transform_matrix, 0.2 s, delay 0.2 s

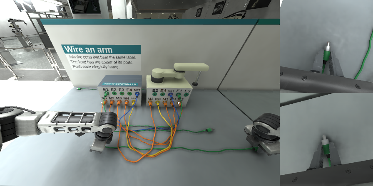R 359 -550 21, 1 -45 -89, -100 -3 1, 16. L 331 224 23, -2 45 -89, 100 4 0, 15. Base. Head 3 36. Camera 127 4 498, 81 4 -59, 5 -100 0
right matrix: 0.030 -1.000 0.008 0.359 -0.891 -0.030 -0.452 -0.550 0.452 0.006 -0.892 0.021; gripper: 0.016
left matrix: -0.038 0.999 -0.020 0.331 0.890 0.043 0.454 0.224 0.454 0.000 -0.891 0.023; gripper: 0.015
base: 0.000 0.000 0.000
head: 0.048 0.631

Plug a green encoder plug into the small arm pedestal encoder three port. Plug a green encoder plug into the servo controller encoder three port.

right matrix: 0.208 -0.973 0.100 0.395 -0.868 -0.231 -0.440 -0.541 0.451 0.005 -0.893 0.080; gripper: 0.000
left matrix: 0.146 0.986 0.074 0.359 0.880 -0.164 0.446 0.223 0.452 0.000 -0.892 0.069; gripper: 0.000
